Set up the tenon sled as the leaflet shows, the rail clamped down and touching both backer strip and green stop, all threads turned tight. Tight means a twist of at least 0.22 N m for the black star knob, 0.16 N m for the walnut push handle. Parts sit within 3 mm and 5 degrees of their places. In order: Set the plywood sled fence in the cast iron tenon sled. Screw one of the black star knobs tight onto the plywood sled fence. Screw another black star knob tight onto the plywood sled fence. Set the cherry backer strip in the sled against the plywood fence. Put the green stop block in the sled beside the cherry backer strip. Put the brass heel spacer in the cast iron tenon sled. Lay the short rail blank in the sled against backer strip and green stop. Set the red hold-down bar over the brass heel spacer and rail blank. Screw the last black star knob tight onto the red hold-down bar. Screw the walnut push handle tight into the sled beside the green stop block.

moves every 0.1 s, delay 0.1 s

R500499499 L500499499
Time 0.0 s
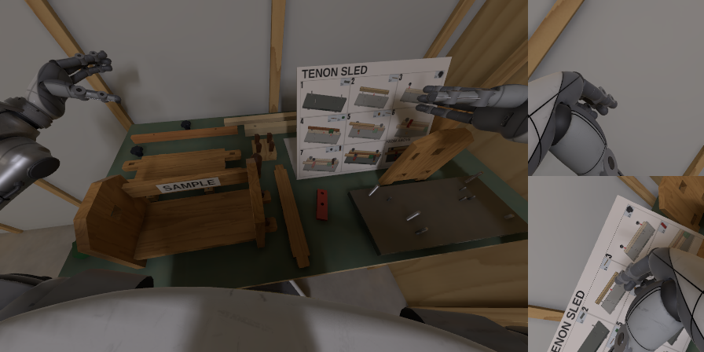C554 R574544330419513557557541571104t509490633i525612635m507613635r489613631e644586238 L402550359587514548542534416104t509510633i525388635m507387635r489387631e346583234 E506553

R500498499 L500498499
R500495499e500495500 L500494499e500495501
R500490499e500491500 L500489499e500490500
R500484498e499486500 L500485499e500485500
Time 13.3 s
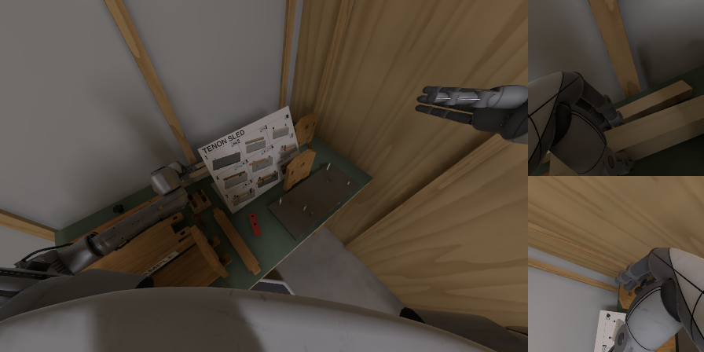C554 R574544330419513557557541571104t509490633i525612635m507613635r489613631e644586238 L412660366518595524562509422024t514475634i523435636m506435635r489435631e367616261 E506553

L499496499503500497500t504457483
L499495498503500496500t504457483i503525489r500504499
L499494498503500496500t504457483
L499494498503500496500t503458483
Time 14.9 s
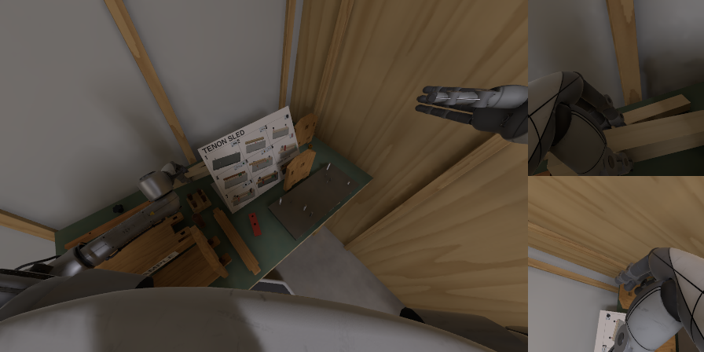C554 R574544330419513557557541571104t509490633i525612635m507613635r489613631e644586238 L410657364528590533564508423024t514475634i522436635m506435635r489435631e365616252 E506553

L488501484500496501500t504457482i499524489e496497489
L488502484499496501500t503457482
L488503485499496501500t503457482
L489505486499496501500t503457483i497523490
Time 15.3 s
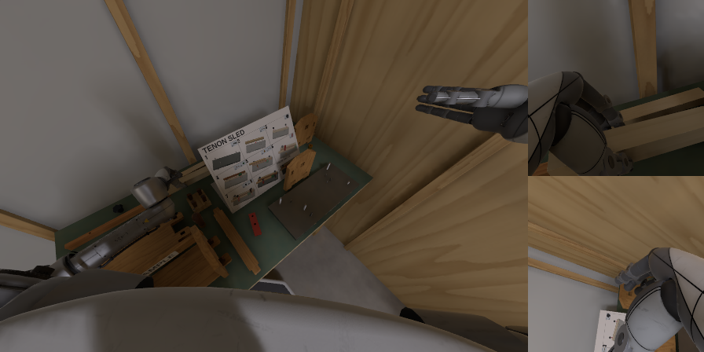C554 R574544330419513557557541571104t509490633i525612635m507613635r489613631e644586238 L405658358524591533568509427023t514476634i525436635m506435635r489435631e364614246 E506553

L492507489498497502500t503457483
L496510493496498504500t503457482i496522490
L498513497495499505500t503457482
L500513500495500505500t503457482
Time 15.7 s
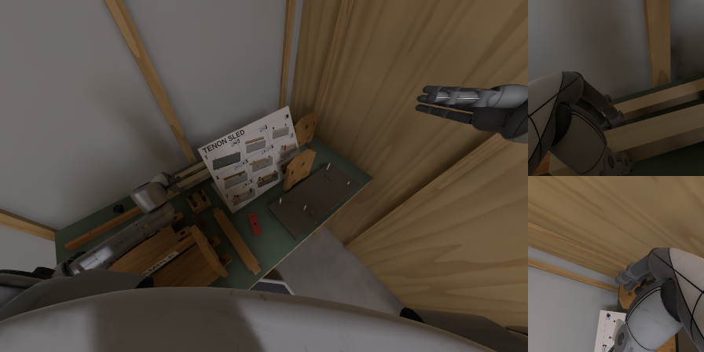C554 R574544330419513557557541571104t509490633i525612635m507613635r489613631e644586238 L402663355519594530570509429023t514476634i527437635m506435636r489434632e365616245 E506553

L500512500496500504500t503457483
L500509499t503457483
L500506499t503457483r500507498
Lt503457483e499499504
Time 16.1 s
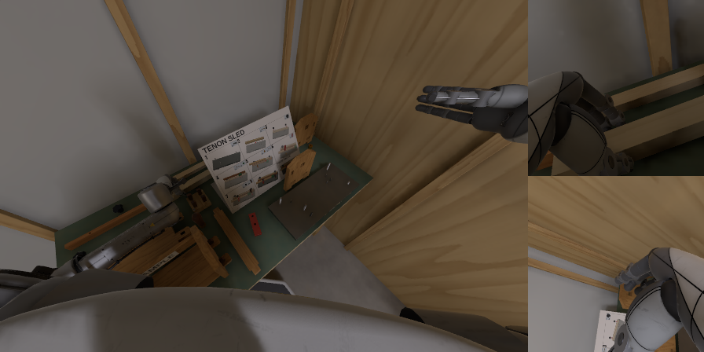C554 R574544330419513557557541571104t509490633i525612635m507613635r489613631e644586238 L402667355516595527570508429023t514476634i527437635m506435636r489434632e366617247 E506553

L500499499499501501500t503457483
Lt503457483r500508497
L500499499t503457483
L500499499500500500500t501477494i497511496m500507497r500504499
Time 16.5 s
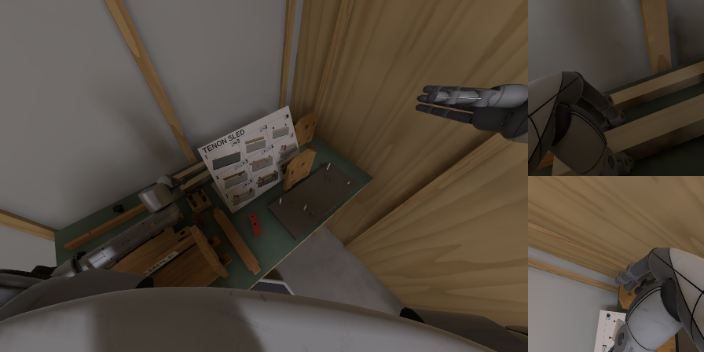C554 R574544330419513557557541571104t509490633i525612635m507613635r489613631e644586238 L402667355516595526569508428023t514476634i527437635m506435636r489434632e366616247 E506553

Lt500499500i500501500m500501500r500500501
L500499499t500501500i500499500m500499500r500499500
hold
Lt500500499i500499500m500499500r500499499
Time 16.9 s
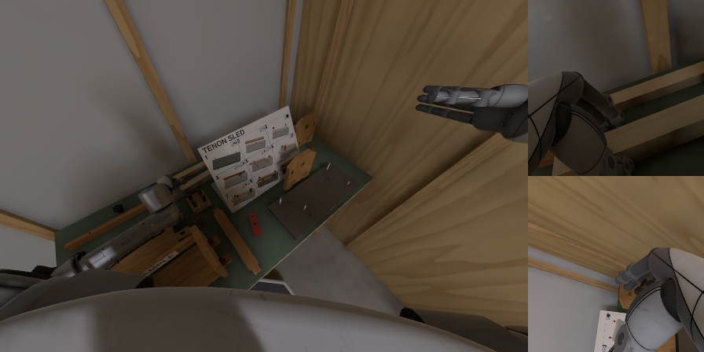C554 R574544330419513557557541571104t509490633i525612635m507613635r489613631e644586238 L402667355516595526569508429028t514478634i527434636m506434636r489433632e366616247 E506553

Lm500499500r500498500
Lt500503499i500495499m500495499r500495500
Li500488499m500490499r500490500
Lt499504500i499486499m500488499r500489499
Lt500501500i498490500m500491500
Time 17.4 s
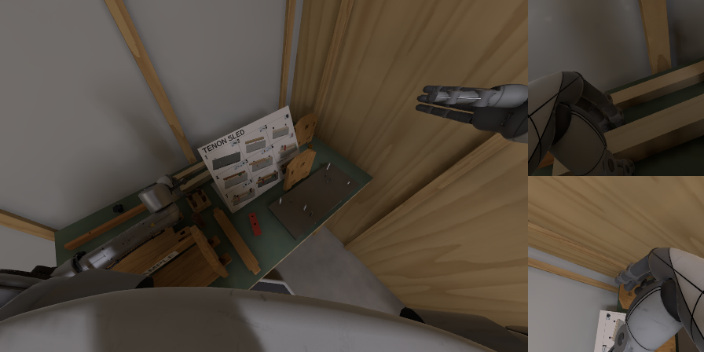C554 R574544330419513557557541571104t509490633i525612635m507613635r489613631e644586238 L402667355516595526569508428038t513481633i527427635m506427635r489426632e366616247 E506553

Lt500498501i498496501
Lt501496501
hold
Li500501500
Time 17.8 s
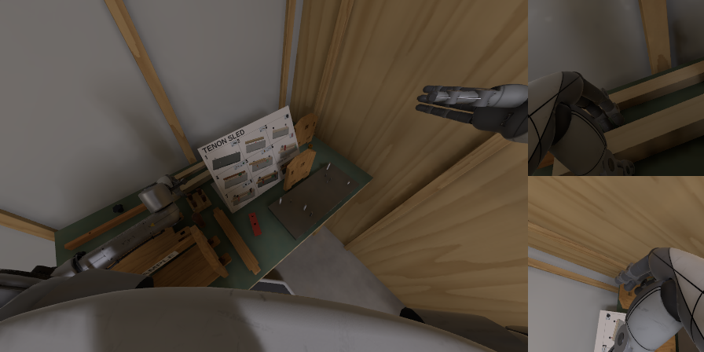C554 R574544330419513557557541571104t509490633i525612635m507613635r489613631e644586238 L402667355516595526569508428043t514479634i525420636m506420635r489420631e366616247 E506553

hold
hold
Le493491507
Le482476517
Le475465525
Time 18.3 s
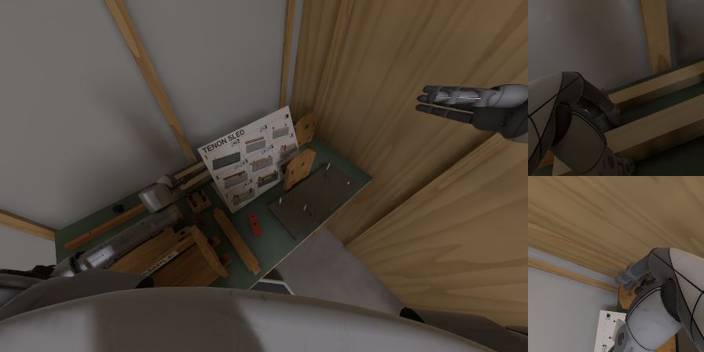C554 R574544330419513557557541571104t509490633i525612635m507613635r489613631e644586238 L402667355515595526569509429042t514479634i525420636m506420635r489420631e362612250 E506553

L500499500e476461529
Le480460531
Le484461531
Lt500499499e487463530
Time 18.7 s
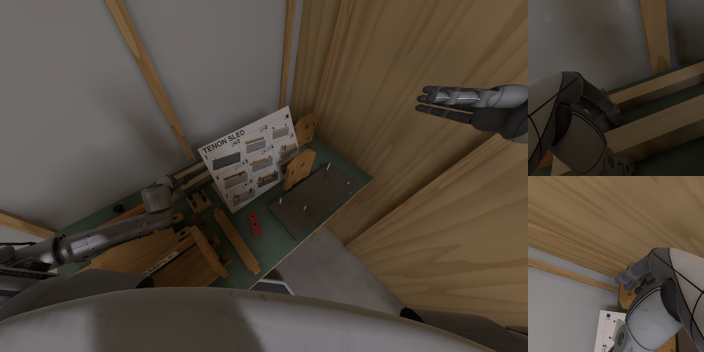C554 R574544330419513557557541571104t509490633i525612635m507613635r489613631e644586238 L402668355515595527570509429042t514479634i525420636m506420635r489420631e355600259 E506553

L499499499e491465530
Le494467529
Le497468529
Lt500499500e500471528
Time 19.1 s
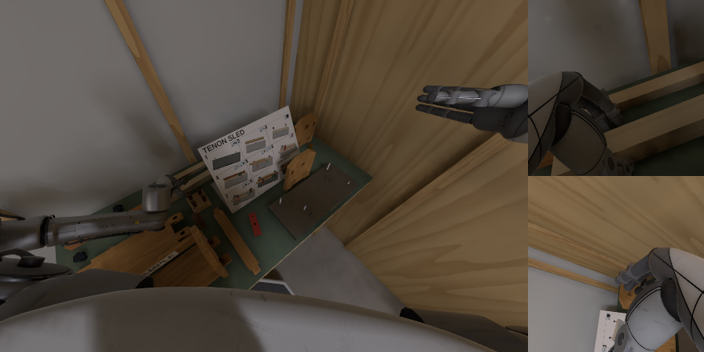C554 R574544330419513557557541571104t509490633i525612635m507613635r489613631e644586238 L402667355515595527570509429042t514479634i525420636m506420635r489420631e351582274 E506553

Le502474526
hold
L499499499
Lt500498500
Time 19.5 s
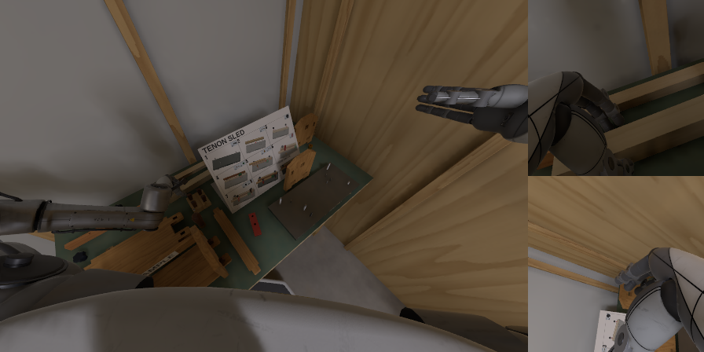C554 R574544330419513557557541571104t509490633i525612635m507613635r489613631e644586238 L402667355516595526569508429042t514479634i525420636m506420635r489420631e351575280 E506553

hold
hold
L504499503501500499500
L509499507502501498500i500501500
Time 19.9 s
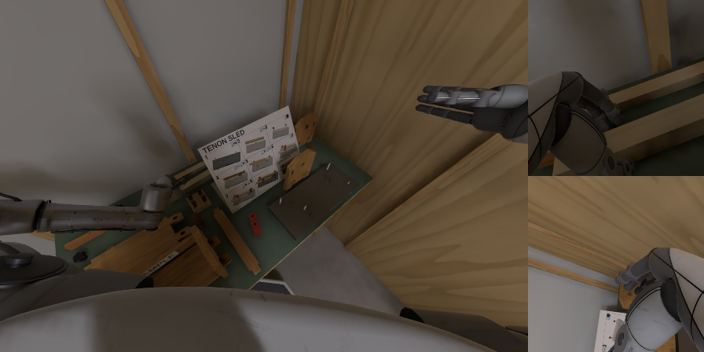C554 R574544330419513557557541571104t509490633i525612635m507613635r489613631e644586238 L403667355516595527569508429041t514478634i525420636m506420635r489420631e351576281 E506553

L514500511503501497500m500501500
L517500514504501496500
L518500515505502495500e508510509
L518500515505502495500
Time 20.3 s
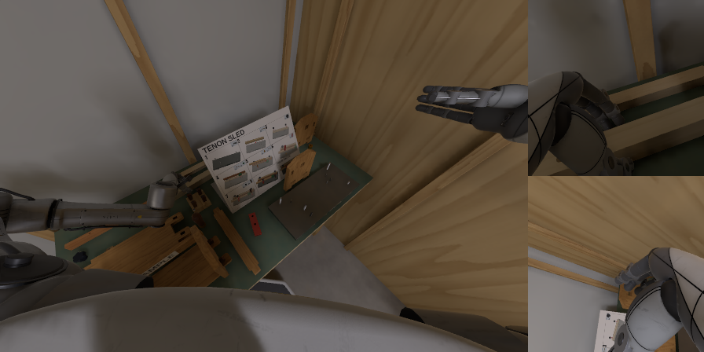C554 R574544330419513557557541571104t509490633i525612635m507613635r489613631e644586238 L409668360521593530569508428040t514477634i525421636m506421635r489420631e353579282 E506553

L518500515505502495500
L518500515505502496500i500501500r500501500
L515500512504502497500i500500499
L511499509503501497500i500499500
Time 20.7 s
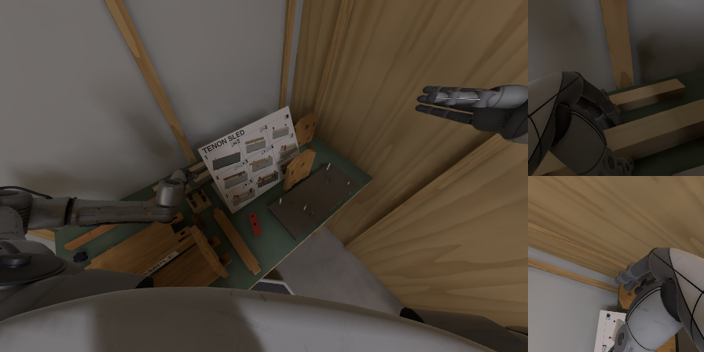C554 R574544330419513557557541571104t509490633i525612635m507613635r489613631e644586238 L417668368528589536567509426040t514477634i525422635m506421635r489421631e357585286 E506553

L506499504i500499500
hold
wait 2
Lt500497500i500503500m500503500r500503500
Lt501496500i500505500m500505500r500505500
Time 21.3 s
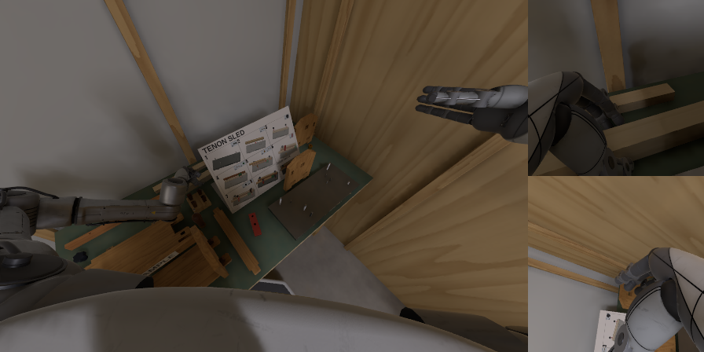C554 R574544330419513557557541571104t509490633i525612635m507613635r489613631e644586238 L419668369530588537567509426039t514477634i525421635m506421635r489421631e358586286 E506553

Lt500499500i500505500
Lt500501500i500505500m500505500r500505500
Li500505500m500505500r500505500
Li500505500r500505500
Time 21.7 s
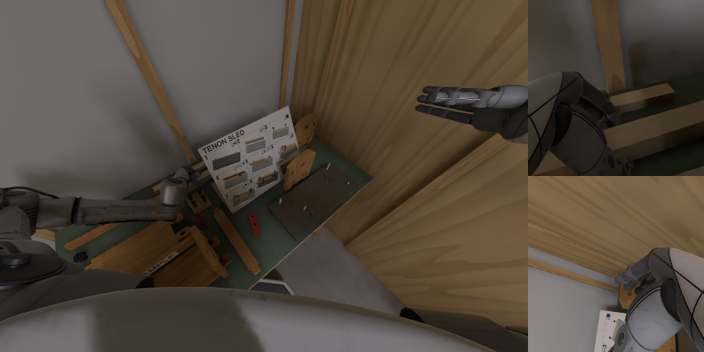C554 R574544330419513557557541571104t509490633i525612635m507613635r489613631e644586238 L419668369530588537567509426032t514477634i525428635m506428635r489427631e358586286 E506553

Li500505500m500505500r500505500
Li500505500m500505500r500505500
Li500505500r499505500
Lt500498500i500501500m501500500r499506500
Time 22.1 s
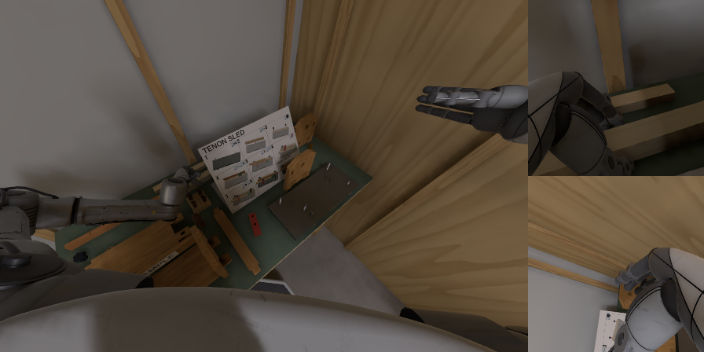C554 R574544330419513557557541571104t509490633i525612635m507613635r489613631e644586238 L419668369530588537567509426028t514478634i525433636m506433635r489431632e358586286 E506553

Lt502482496i499508497m500503498r500506500
Lt503467490i498516493m500507496r500505500
Lt505457484i497523490m499511495
Lt504460484r500508497
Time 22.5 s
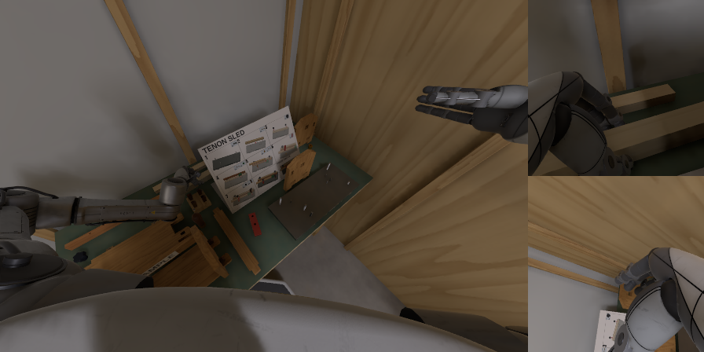C554 R574544330419513557557541571104t509490633i525612635m507613635r489613631e644586238 L419667369529588537567509426024t515474634i526434635m506433635r489433632e358586287 E506553

Lt505459484i496524490m500513495
Lt504459483
Lt505459483
Lt505458483i492521491m499511496r500507498
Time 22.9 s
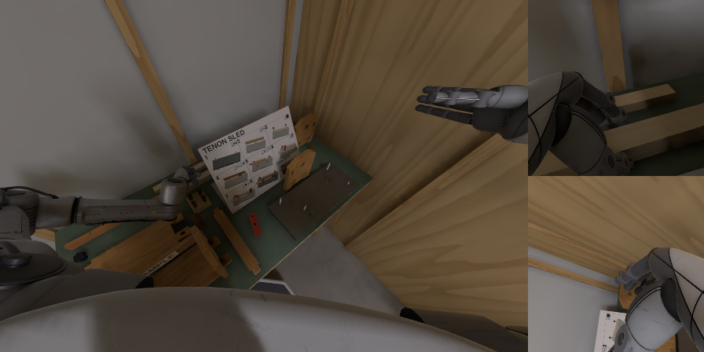C554 R574544330419513557557541571104t509490633i525612635m507613635r489613631e644586238 L419667369530588537567509426023t514475634i530436635m507435634r489434632e358586287 E506553

Lt505457483i491521491
R498499499 Lt505457483
R493497498500498503500 Lt505458483i495523490m499512495
R485493496500494509500e499502504 Lt505458483r500508497
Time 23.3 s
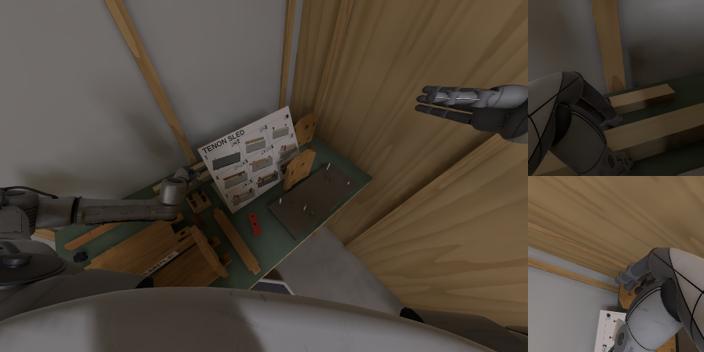C554 R573544330419513557556541572104t509490633i525612635m507613635r489613631e644586238 L419667369530588537567509426024t515474634i524434635m507434635r489434632e357586287 E506553

R475488493499490516500e499503506 Lt505459483
R467482489498487523500e498504509 Lt505458483
R462475486496483530500e496506512 Lt505459483
R461467483493480537500e495508515 Lt505459483r500507497
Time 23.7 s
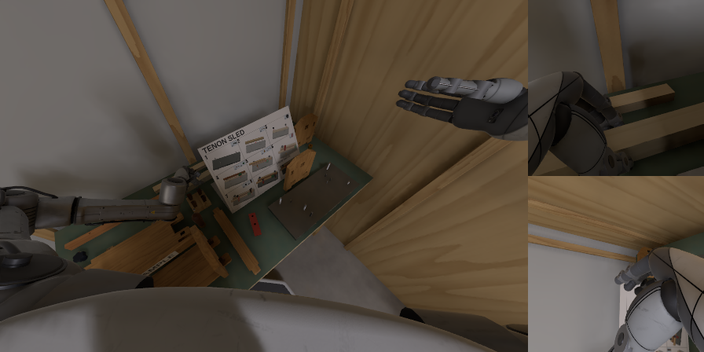C554 R559535326409486540525558578104t509490633i525612635m507613635r489613631e643587242 L419667369530588537566509426024t515474634i524434635m507434635r489434632e357586287 E506553

R465459481490478543500e494509518 Lt505459483
R473453482485477549500e493510520 Lt504459483
R485448488479476554500e491511523 Lt504459483
R499448499472475558500e489511525 Lt504459483
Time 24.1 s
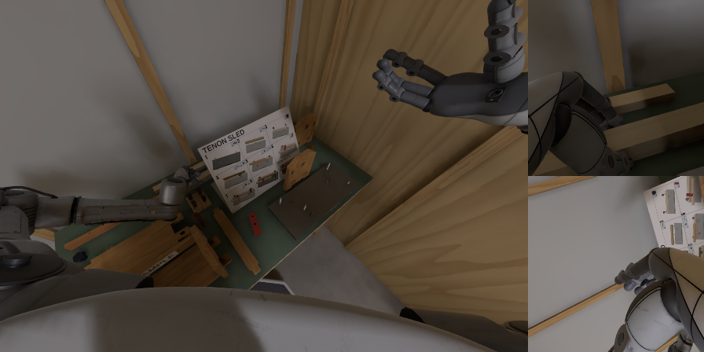C554 R549514318429434523456567560104t509490633i525612635m507613635r489613631e641589250 L419667369530588537566509426024t515474634i524434635m507434635r489434631e357585287 E506553

R511454514465475560500e488512527 Lt504459483
R520468532459477560500e486512528 Lt504459483
R523486551454478559500e485511529 Lt504459483
R519509566449480556500 Lt504459483
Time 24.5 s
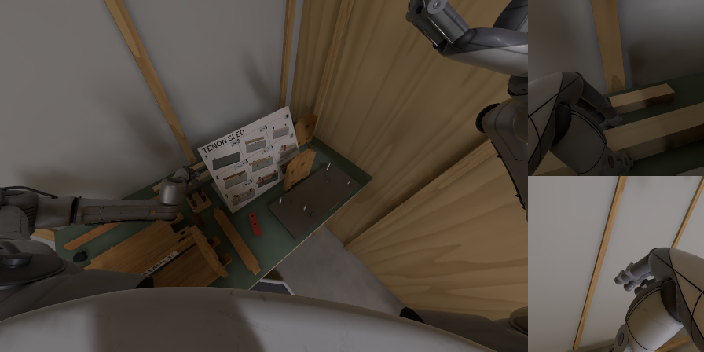C554 R558499333487418555402519505104t509490633i525612635m506613635r489613631e637592261 L419667369530588537566509426024t515474634i524434635m507434635r489434631e357585286 E506553

R511535576444483553500 Lt504459483
R499557574441486548500e486504526 Lt504459483
R486577567439489542500e487501525 Lt504459483
R475592553439493534500e488499524 Lt504459483
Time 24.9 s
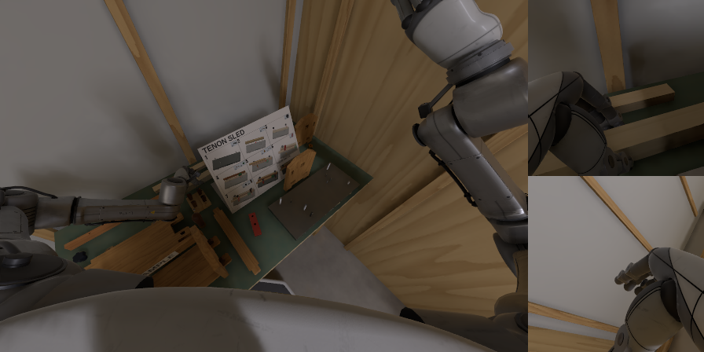C554 R561518363507477597411454495104t509490633i525612635m506613635r489613631e632593270 L419667369530588537566508426024t515474634i524434635m507434635r489434631e357585286 E506553

R468599536441496527500e489497523 Lt504459483
R465600518444499521500 Lt503459483
R466593502448501515500 Lt503459483
R470582489454501509500 Lt503459483
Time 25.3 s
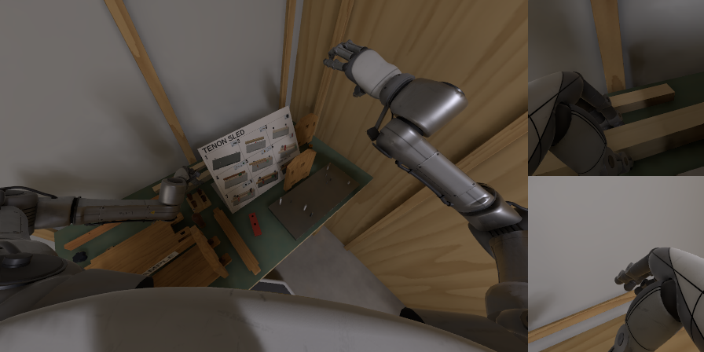C554 R545568375496563577434440546104t509490633i525612635m506613635r489613631e626594281 L419667369530588537566508426024t515474634i524434635m507434635r489434631e358585286 E506553

R476570482461502504500 Lt503459483
R482556480469502501500e495493512 Lt503459483
R488540481476502500500e497493510 Lt503459483
R493526485484502500500e498495507 Lt503459483
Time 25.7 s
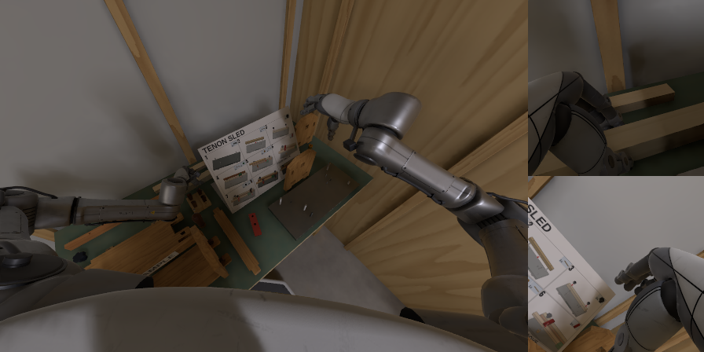C554 R537595367495592540438466570104t509490633i525612635m506613635r489613631e624592285 L419667369530588537566508426024t515474634i524434635m507434635r489434631e358585286 E506553

R496512491492501500500e498498504 Lt503459483
R499502497497500500500e499498503 Lt503459483
Lt503459483i498523490
Lt503459483
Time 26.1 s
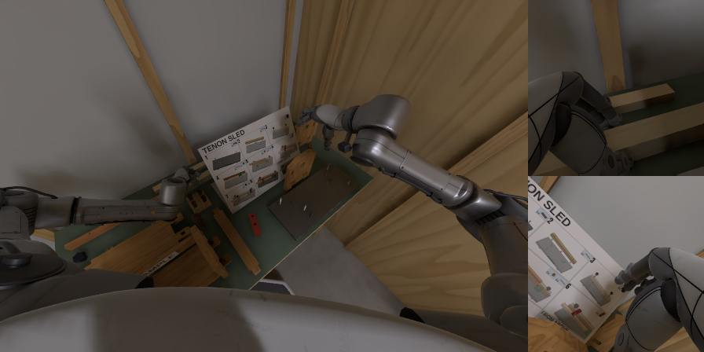C554 R536598364495594533438471573104t509490633i525612635m506613635r489613631e623592286 L419667369530588537566508426024t515474634i525434635m507434635r489434631e358585286 E506553

Lt503459484
Lt503458483i494521491
Lt503458483
R501499498 Lt503458483r500506498
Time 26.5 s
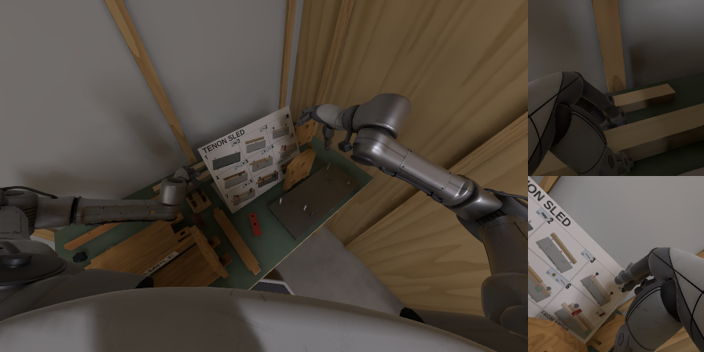C554 R536598364495594533438471573104t509490633i525612635m506613635r489613631e623592286 L419667369530588537567508426024t515474634i527435635m507434635r489434631e358585286 E506553

Lt503458483i495522491
Lt503458483
R501499499 Lt503458483
Lt503459483
Rt500501500i500499500m500499500r500499500 Lt503458483
R500502500498500500500t500503501i500498501r500498500 Lt503458483i495522490
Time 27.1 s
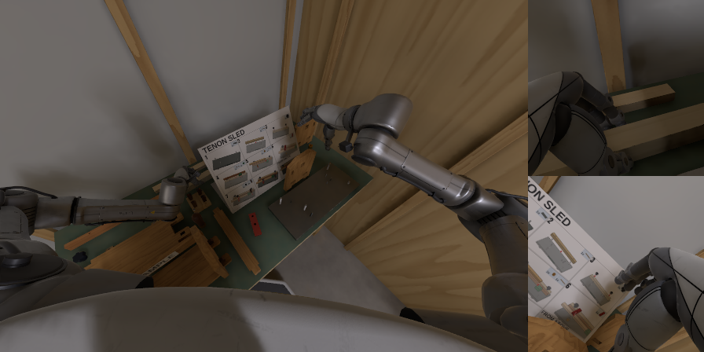C554 R536598364495594533438471573104t509490633i525612635m506613635r489613631e624591286 L419667369530588537567508426024t515474634i527435635m507434635r489434631e358585286 E506553

R499505501496500501500t500512503i500493502m500495501r500495500 Lt503458483
R498508503495499502500t501503500i500497500m500498500r500498500 Lt503458483
R498510504494499502500t500502500i500496500m500495500r500496500 Lt503458483
R498510504493500502500t500499499i500498499r500495500 Lt503458483
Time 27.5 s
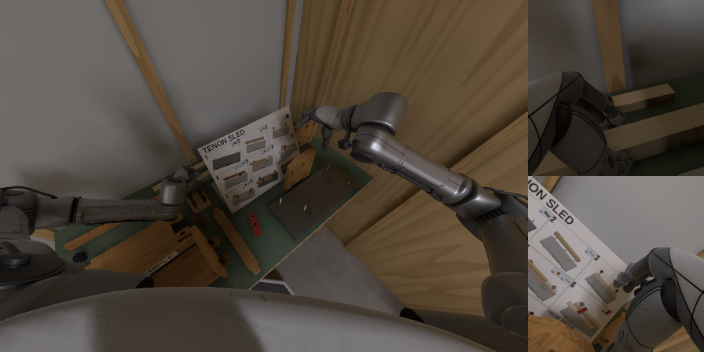C554 R536601365493596526438476575095t510497634i525606636m506609636r489609631e623591287 L419667369530588537567508426023t515474634i527435635m507434635r489434631e358585286 E506553

R498510504493500502500t500502500i500497500m500496500 Lt503458483
R497510504493499502500t501503500i500496500m500495500r500495500 Lt503458483
R498510504493499502500t501503500i500496500m500495500r500495500 Lt503458483
R498510504493500502500i500496500m500495500r500495500 Lt503458483
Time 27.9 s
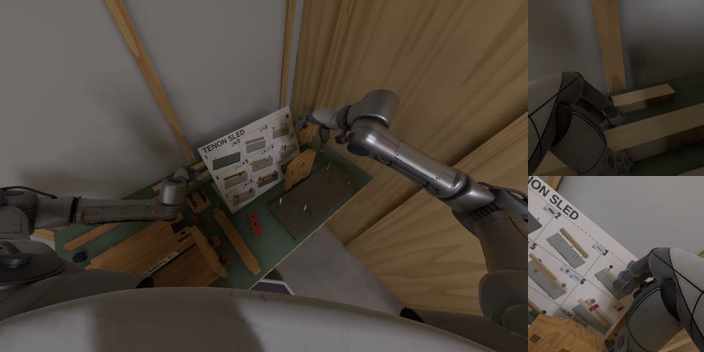C554 R534606367490598515438482577087t510499634i525602636m506603635r489602631e621591290 L419667369530588537567508426023t515474634i527435635m507434635r489434631e358585286 E506553

R497510504493500502500t501503500i500496500m500495500r500495500 Lt503458483
R498511504493499502500t501506500i500496500m500495500r500495500 Lt503458483i494523490
R498511503494499502500t501508500i500496500m500495500r500495500 Lt503458483
R499512503495500501500t501508500i500496500m500495500r500495500 Lt503458483
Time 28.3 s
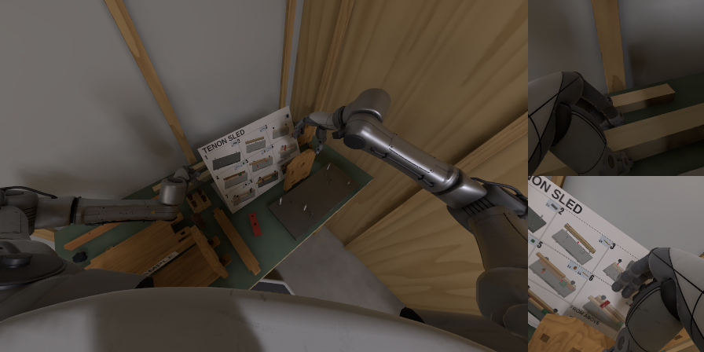C554 R533611369487599505438489577075t511505634i525597636m506597635r489596631e619591292 L419667369530588537567508426024t515474634i522434635m507434635r489434631e358585286 E506553

R499513502496500501500t500502500i500496500m500495500r500495500 Lt503459483i499523490
R499513500t500502500i500496500m500495500r500495500 Lt503459483
R500512499499500500500t500502500i500496500m500495500 Lt503459483
R501508499i500496500 Lt503459483
